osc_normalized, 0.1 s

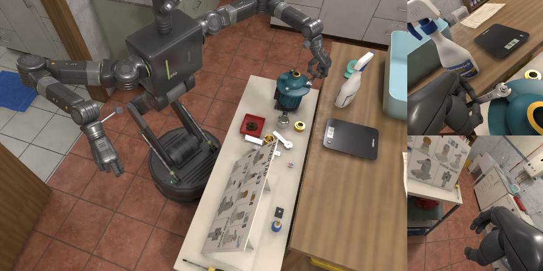R 262 -471 1046, 11 -11 -99, 98 -16 12, 35, tips 15 22 125, 24 72 126, 6 72 125, -10 40 66, -21 39 60. L 461 487 954, -3 -23 -97, -97 -22 8, 2, tips 17 -34 107, 18 -57 109, 7 -45 63, -10 -43 56, -22 -42 51. Base. Camera 876 -569 1976, -44 37 -82, 69 72 -4

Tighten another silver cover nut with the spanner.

[0.000, 0.000, 0.000, 0.000, 0.000, 0.000, 0.26, 0.000, 0.000, 0.000, 0.000, 0.000, 0.000, 0.000, 0.000, 0.000, 0.000, 0.000, 0.000, 0.000, 0.000, 0.000, 0.020, 0.001, 0.000, 0.003, -0.003, -0.074, 1.00, 0.000, 0.000, 0.000, 0.000, 0.000, 0.000, 0.000, 0.000, 0.000, 0.000, 0.000, 0.000, 0.000, 0.000, 0.000, 0.000, 0.000, 0.000]
